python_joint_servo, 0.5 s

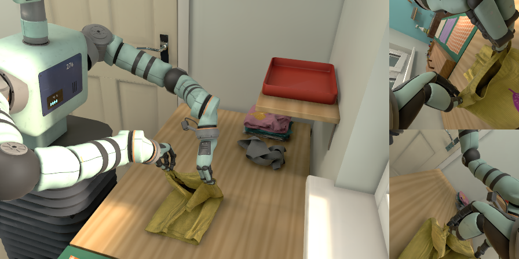R joints 84 59 -89 119 69 -25 15, 437 -26 136, 20 19 -96, 15 97 22, 0, tips 10 39 102, 18 44 105, 3 45 104. L joints 71 25 -51 79 87 -78 -12, 567 -27 132, 28 12 -95, -7 99 10, 0, tips 14 -35 103, 17 -48 105, 3 -45 105. Torso joints 228. Base. Camera 726 -720 723, -25 82 -52, 95 30 2
right.servo_j([1.464, 1.024, -1.562, 2.073, 1.202, -0.431, 0.261])
right.gripper.move(0.000)
right.move_thumb(0.010, 0.039, 0.102)
right.move_index(0.018, 0.044, 0.105)
right.move_middle(0.003, 0.045, 0.104)
left.servo_j([1.235, 0.434, -0.887, 1.380, 1.519, -1.358, -0.208])
left.gripper.move(0.000)
left.move_thumb(0.014, -0.035, 0.103)
left.move_index(0.017, -0.048, 0.105)
left.move_middle(0.003, -0.045, 0.105)
torso.move(0.228)
base.move(0.000, 0.000, 0.000)

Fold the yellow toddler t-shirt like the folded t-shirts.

right.servo_j([1.431, 1.150, -1.733, 2.057, 1.201, -0.123, -0.001])
right.move_thumb(0.013, 0.043, 0.101)
right.move_index(0.017, 0.039, 0.103)
right.move_middle(0.004, 0.043, 0.104)
left.servo_j([1.266, 0.266, -0.970, 1.232, 1.354, -1.299, -0.169])
left.move_thumb(0.015, -0.052, 0.096)
left.move_index(0.016, -0.033, 0.099)
left.move_middle(0.004, -0.041, 0.102)
